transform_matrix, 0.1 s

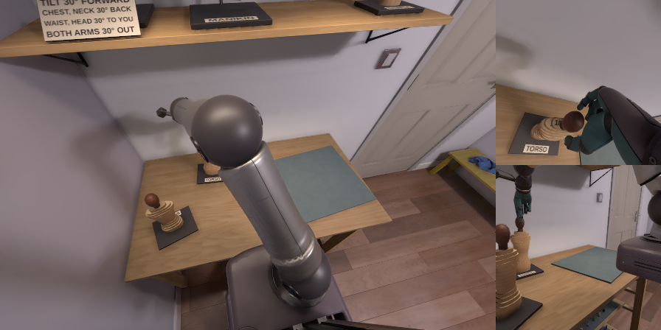R 620 199 268, -1 0 -100, 92 -39 -1, 36, tips 15 12 125, 15 81 125, 6 44 74, -10 40 66, -22 39 60. Base. Camera 16 140 806, 61 -13 -78, -21 -98 0
matrix: 0.392 0.920 -0.008 0.620 0.920 -0.392 0.002 0.199 -0.001 -0.008 -1.000 0.268; gripper: 0.036; thumb: 0.015 0.012 0.125; index: 0.015 0.081 0.125; middle: 0.006 0.044 0.074; ring: -0.010 0.040 0.066; little: -0.022 0.039 0.060
base: 0.000 0.000 0.000

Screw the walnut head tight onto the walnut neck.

matrix: -0.123 0.992 0.004 0.620 0.992 0.123 0.002 0.199 0.002 0.004 -1.000 0.268; ring: -0.010 0.041 0.065; little: -0.021 0.039 0.060
